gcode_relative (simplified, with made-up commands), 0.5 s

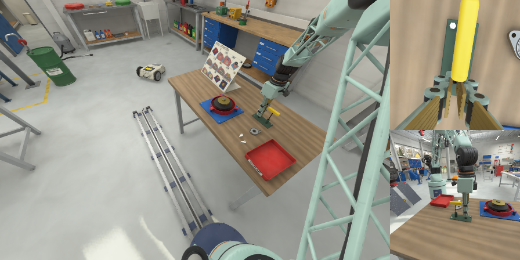R 862 233 49, 0 0 -100, -91 42 0, 7. Base. Camera 43 252 697, 52 34 -78, 55 -83 0

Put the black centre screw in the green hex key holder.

G91 G1 X-0.1 Y-0.2 Z-5.6 A0.0 B0.0 C0.0 S0.0
